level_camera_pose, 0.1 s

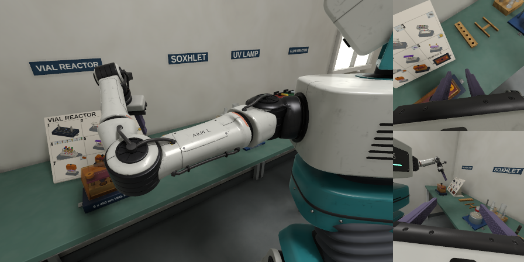R 560 246 751, -99 7 8, 8 -2 100, 128. L -241 273 638, -1 86 52, 100 0 2, 41. Base. Camera 1331, -2 41 91, 100 5 0
R640562438401507508508498600128 L440568410499586552600500502041 B500500500

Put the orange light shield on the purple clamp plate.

R640562438401507508508497600128 L444567412499585552600499502041
